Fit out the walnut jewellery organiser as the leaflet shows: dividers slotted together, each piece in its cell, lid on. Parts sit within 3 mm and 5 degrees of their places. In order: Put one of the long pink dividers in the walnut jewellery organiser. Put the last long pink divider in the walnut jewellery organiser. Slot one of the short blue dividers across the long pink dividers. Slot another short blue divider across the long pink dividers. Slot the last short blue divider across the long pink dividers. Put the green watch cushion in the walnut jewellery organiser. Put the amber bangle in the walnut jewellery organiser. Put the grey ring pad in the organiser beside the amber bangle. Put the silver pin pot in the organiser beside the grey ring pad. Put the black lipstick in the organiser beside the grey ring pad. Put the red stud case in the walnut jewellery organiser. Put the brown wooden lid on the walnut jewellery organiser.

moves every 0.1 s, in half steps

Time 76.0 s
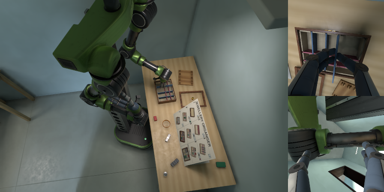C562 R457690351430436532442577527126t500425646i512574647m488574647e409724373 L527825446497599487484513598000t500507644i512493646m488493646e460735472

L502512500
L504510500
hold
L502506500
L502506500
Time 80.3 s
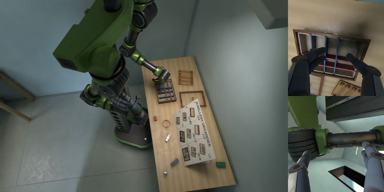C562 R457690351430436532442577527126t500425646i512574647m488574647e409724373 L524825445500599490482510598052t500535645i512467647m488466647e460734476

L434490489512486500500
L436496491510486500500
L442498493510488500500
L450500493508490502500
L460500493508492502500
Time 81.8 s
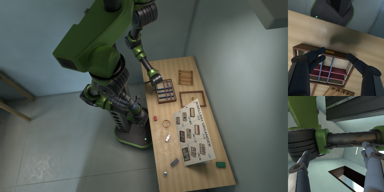C562 R457689351430436532442577527126t500425646i512574647m488574647e409724373 L508824442500600500471500596052t500535645i512466647m488466647e470732491

B512487482
B519479472
L504498490502500500500 B524472464
B530466456
B534460449
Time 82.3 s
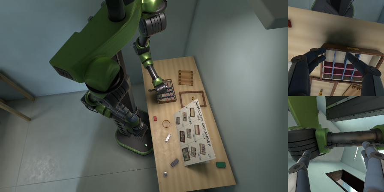C562 R457690334435436541446577534126t500425646i512574647m488574647e412724364 L519824418501600500484500599052t500535645i512466647m488466647e486733474

B537455443
B540452438
B542449434
B543447432
B544446432
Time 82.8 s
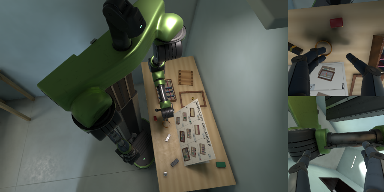C562 R450689303447436555456577546126t500425646i512574647m488574647e413724343 L531824370500600500508500600052t500535645i512466647m488466647e511732434

B544446432
B543448433
B541450436
B538454441
B535459447
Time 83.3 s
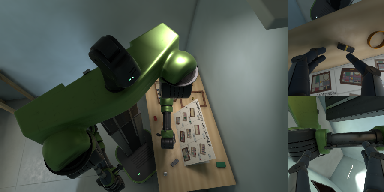C562 R436690274461436566468577556126t500425646i512574647m488574647e410724322 L530823320500600500531500595052t500535645i512466647m488466647e527732386

B531464453
B526470460
B520476469
B515484478
B509491487
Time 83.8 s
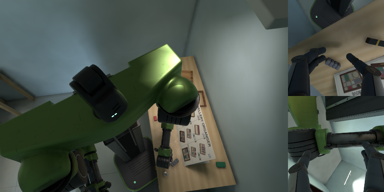C562 R426690261470436571475577559126t500425646i512574647m488574647e406724311 L525823295501600500543499590052t500535645i512466647m488466647e531732359

hold
hold
hold
hold
hold
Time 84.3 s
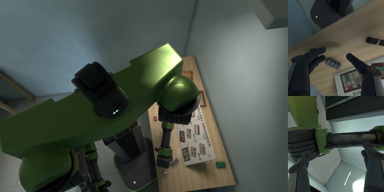C562 R427689263470436571475577559126t500425646i512574647m488574647e406724311 L526823296500600500543500590052t500535645i512466647m488466647e531732357

L499500496
hold
hold
hold
hold
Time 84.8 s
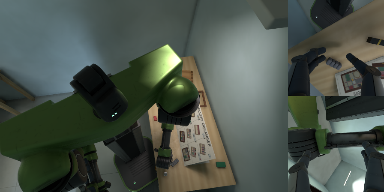C562 R427690262470436571475577559126t500425646i512574647m488574647e405724311 L526824296500600500543500590052t500535645i512466647m488466647e531732357

L514498485500512500500
L531496465502526499500
L555492439502544499500
L578490419503556497500
L600490408505562496500
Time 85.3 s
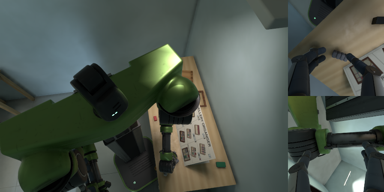C562 R427690262470436571475577559126t500425646i512574647m488574647e405724311 L534823286500600500563499578052t500535645i512466647m488466647e525735353

L616488402506560495500
L628490407505552493500
L638492412505538493500
L647496425505516493500
L653498438505492493500
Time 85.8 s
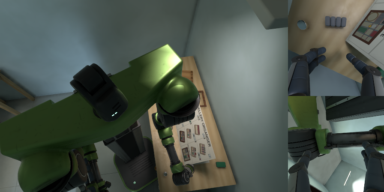C562 R427690262470436571475577559126t500425646i512574647m488574647e405724311 L560821269503600504581495558052t500535645i512466647m488466647e517740336

L659502460503462495500
L662506479502436496500
L665510497502418496500
L664510511500408497500
L664508527499410498500
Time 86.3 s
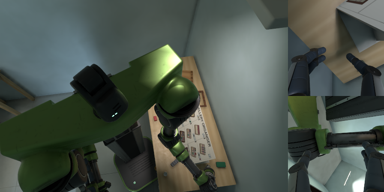C562 R427690262470436571475577559126t500425646i512574647m488574647e406724311 L592823266502600506547493588052t500535645i512466647m488466647e526743311

L660506541497416500500
L653504557494432500500
L644502571492446499500
L627502575492462499500
L604504571492472499500
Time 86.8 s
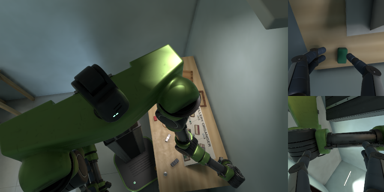C562 R427690262470436571475577559126t500425646i512574647m488574647e406724311 L621824277499600502507498600052t500535645i512466647m488466647e548739299

L569512552
L540520531496490498500
L516524512
L504524505
L500516500
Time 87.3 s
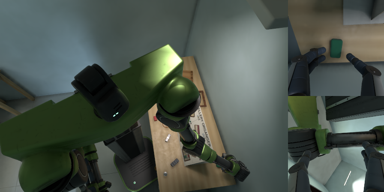C562 R427690262470436571475577559126t500425646i512574647m488574647e406724311 L629829282500600500501500600052t500535645i512466647m488466647e558735298

hold
L498502501
hold
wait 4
L496498501
hold
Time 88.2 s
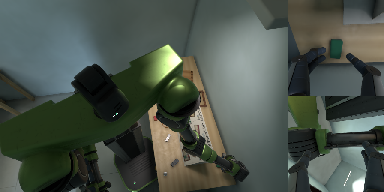C562 R427690262470436571475577559126t500425646i512574647m488574647e405724311 L629829282500600500501500600052t500535645i512466647m488466647e558735298

hold
hold
L498516501500502500500
L498536501t500496500i500505500m500504500
L500548500t500495500m500505500
L500548500t500495500i500505500m500505500
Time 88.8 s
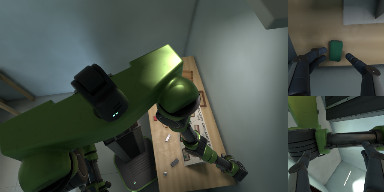C562 R427690262470436571475577559126t500425646i512574647m488574647e406724311 L628834283500600500502500600047t500533646i512469647m488468647e561734296

L500534500t500495500i500506500m500505500
Lt500495500i500506500m500506500
Lt500495500i500506500m500506500
L496500501t500495500i500506500m500506500
Lt500499500i500502500m500501500
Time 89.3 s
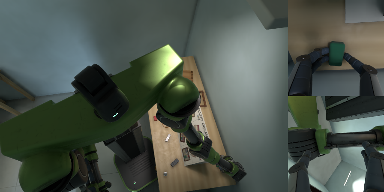C562 R427690262470436571475577559126t500425646i512574647m488574647e406724311 L629838282500600500502500600035t500527646i512475647m488475647e565731294

L496496501t500495499i500504499m500503499
L498480501t500491497i500507497m500506498
L498456501500502500500t500489496i500509497m500508497
L500422506500508500500t500490497
L496396514500518500500m500508498
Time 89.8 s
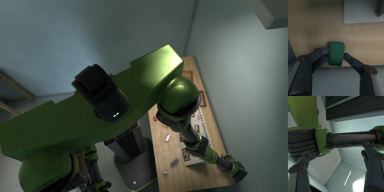C562 R427690262470436571475577559126t500425646i512574647m488574647e405724311 L629833283500600500503500600033t500526645i512476647m488475646e560734297

L495378534500538500500
L492368552500558500500
L488362569500572500500
L482358577502576499500
L473356579502562499500
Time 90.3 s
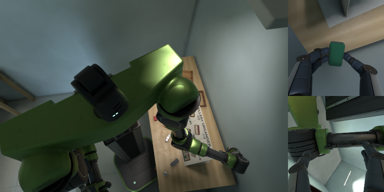C562 R427690262470436571475577559126t500425646i512574647m488574647e405724311 L628808292499600499539501592033t500526645i512476647m488475646e541741307

L464354577502544499500
L454354572
L446354569503506500500
L439356564501494502500
L436358558501484502500
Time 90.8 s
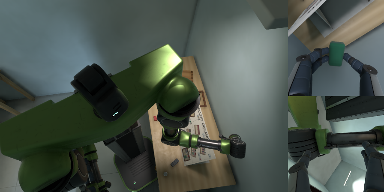C562 R427690262470436571475577559126t500425646i512574647m488574647e405724311 L619779306500600500554500584033t500526645i512476647m488475646e528743313

L438368554500478500500
L443382547501476502500
L453406538501478502500
L466432527501482502500
L479458516
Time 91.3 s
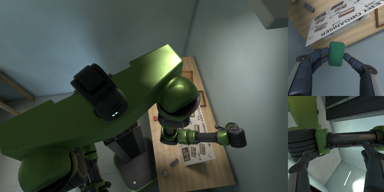C562 R427690262470436571475577559126t500425646i512574647m488574647e405724311 L609757315500600500542500591033t500526645i512476647m488475646e527743313

hold
hold
hold
hold
hold
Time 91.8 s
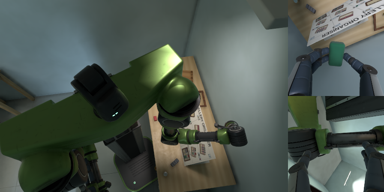C562 R427690262470436571475577559126t500425646i512574647m488574647e405724311 L607754316500600500540500592033t500526645i512476647m488475646e528743313

B497499507
B493497518
B488494531
L494498505 B483491542
B479489553
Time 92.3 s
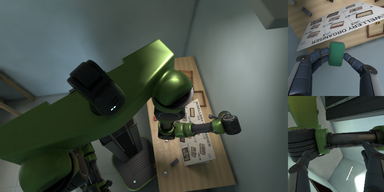C562 R427690261463436567469577556126t500425646i512574647m488574647e401724309 L600755334499600500530500595033t500526645i512476647m488475646e523743321

B476487562
B473486569
B471485574
B471484576
B471484577
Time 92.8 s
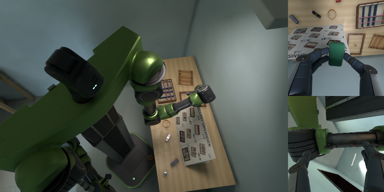C562 R424689261446436555456577546126t500425646i512574647m488574647e387724299 L572755377500600500503500600033t500526645i512476647m488475646e502743343

B472485575
B473486571
B475487564
B478488556
B482491546
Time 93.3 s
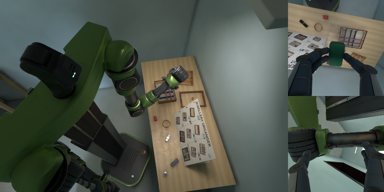C562 R421690259434436540446577534126t500425646i512574647m488574647e377724287 L537754407500600500479500598033t500526645i512476647m488475646e477743358

B487493535
B491496522
B496498510
hold
hold
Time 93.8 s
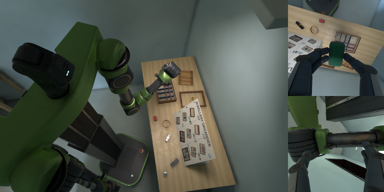C562 R421690258432436536444577531126t500425646i512574647m488574647e374724283 L529754413500600500474500596033t500526645i512476647m488475646e469743361

hold
hold
hold
L496520504
L496546510500502500500
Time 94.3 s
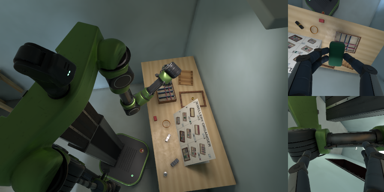C562 R421690258432436536444577531126t500425646i512574647m488574647e375724283 L529756413500600500474500597033t500526645i512476647m488475646e469743361

L497584520500504500500
L495612528500506500500
L493638534500508498500
L494652536500508498500
L492660538500508498500
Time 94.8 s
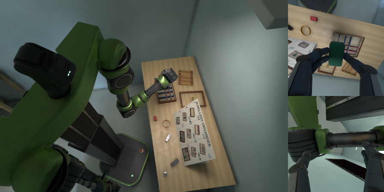C562 R422690258432436537444577531126t500425646i512574647m488574647e374724283 L528780420499600499478500598033t500526645i512476647m488475646e462743358

L494664538500508498500
L494664538502508498500
L494662538502508498500
L493648534502508498500
L495628530502508498500
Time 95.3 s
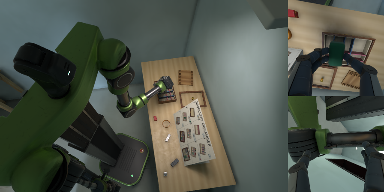C562 R422690258432436537444577531126t500425646i512574647m488574647e375724283 L527812427500600499483501599033t500526645i512476647m488475646e463743358

L497598520
L497572512
L498550506
L498534502
L498520500500500500500
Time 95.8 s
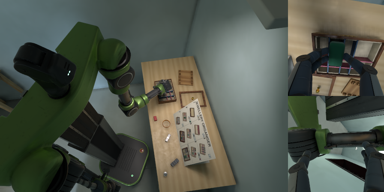C562 R422690258432436537444577531126t500425646i512574647m488574647e374724283 L527825430500600500485500599033t500526645i512476647m488475646e466743360

hold
hold
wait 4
L502500500
hold
hold
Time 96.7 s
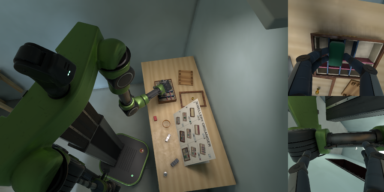C562 R422690258432436536444577531126t500425646i512574647m488574647e374724283 L527826430500600500485500599033t500526645i512476647m488475646e466743360

hold
hold
L500510498
L502522498
L502532498
L502532500t500493498i500507498m500506498
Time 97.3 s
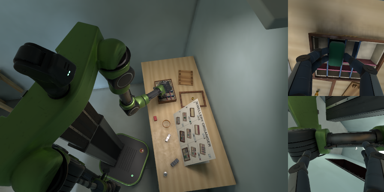C562 R421690258432436536444577531126t500425646i512574647m488574647e374724283 L528829430500600500485500599033t500526645i512476647m488475646e467743361

L500522500t500498500i500503500m500502500
L500512500t500501500i500499500m500499500
Lt500502500i500498500m500498500
Lt500503500i500496500m500497500
Lt500503500m500497500
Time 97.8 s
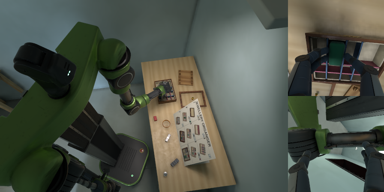C562 R421690258432436536444577531126t500425646i512574647m488574647e374724283 L528832430500600500485500599039t500529645i512473647m488473647e468743362

Lt500502500i500497500m500497500
Li500497500
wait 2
L498498498
hold
L498494498t500496500i500505500m500504500
L500478500t500488500i500513500m500512500
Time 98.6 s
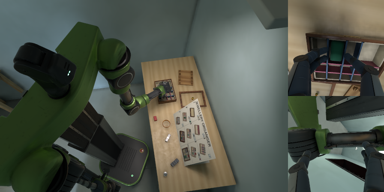C562 R422690258432436536444577531126t500425646i512574647m488574647e374724283 L528831430500600500485500599039t500529645i512472647m488472647e468743362

L500460494i500513500m500512500
L500452460500496500500t500498499i500503499m500502499
L503458420498492500500t500495498i500505498m500505498
L505472378500488500500t500499500i500502500m500501500
L504486354500486500500t500495500i500505500m500504500
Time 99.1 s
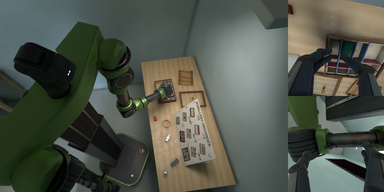C562 R422690258432436536444577531126t500425646i512574647m488574647e374724283 L528824417500600500481500598020t500519644i512482646m488482646e462743358

L503494340500486500500t500494499i500506499m500506499
L503498336500486500500t500492497i500507497m500507498
L505500336498486500500t500501500i500499500m500499500
L505500338498484500500t500504502m500497501
L504502352498486500500i500496502m500497502
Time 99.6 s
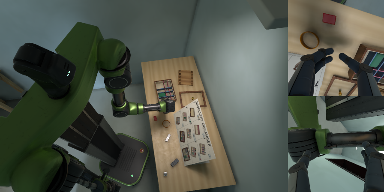C562 R421690258432436536444577531126t500425646i512574647m488574647e374724283 L529824385500600501471500596015t500517645i512485646m488484646e453742357

L502506372498488500500
L502516408498492500500
L502524444498494500500
L501528472
L500526490
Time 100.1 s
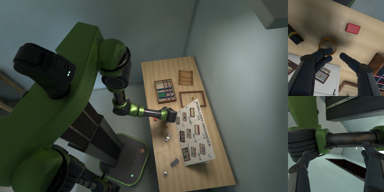C562 R421690258432436536444577531126t500425646i512574647m488574647e374724283 L530827370500600500466500594017t500518645i512484647m488484647e454743360

L500518496
hold
hold
hold
L500500500
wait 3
L502514502
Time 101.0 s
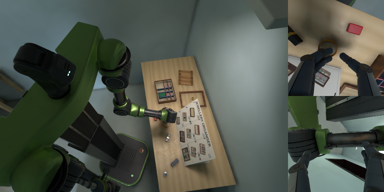C562 R421690258432436536444577531126t500425646i512574647m488574647e374724283 L530829369500600500466500594017t500518645i512484647m488484647e455743360

L502530502
L502544504500500502500
L502550502t500496500i500504500m500505500
L500550502i500505500
L500542500t500495500i500505500m500506500
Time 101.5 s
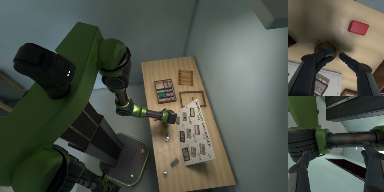C562 R421690258432436536444577531126t500425646i512574647m488574647e374724283 L530837370499600500466500594012t500515645i512486647m488487647e460743360

L500528500t500495500i500505500m500506500
L498514500t500495500i500505500m500506500
Lt500501500i500501500m500503500
Lt500497498i500503498m500503498
Lt500493497i500505498m500505497
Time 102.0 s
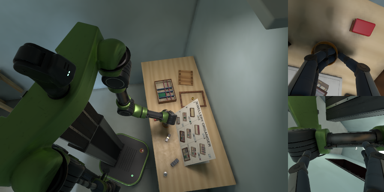C562 R421690258432436536444577531126t500425646i512574647m488574647e374724283 L530840370499600500466500594005t500513646i512490647m488491647e461743360

L500498500t500489495i500507497m500507496
L500478500t500490496
L500452504m500507497
L497426520502496500500t500492497
L492412546504492500500
